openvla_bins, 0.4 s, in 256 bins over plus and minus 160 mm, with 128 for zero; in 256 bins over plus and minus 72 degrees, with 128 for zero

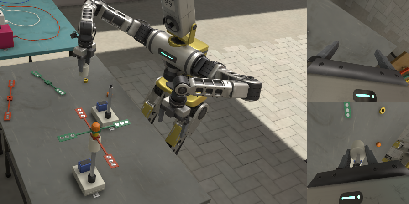R -330 -165 1797, -15 79 60, 48 -47 74, 40. L 75 102 1565, -15 79 59, 72 49 -48, 110. Base. Camera 1177, 15 -79 -59

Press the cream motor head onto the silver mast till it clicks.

183 136 66 128 127 127 2 128 128 128 128 128 128 255 128 128 128
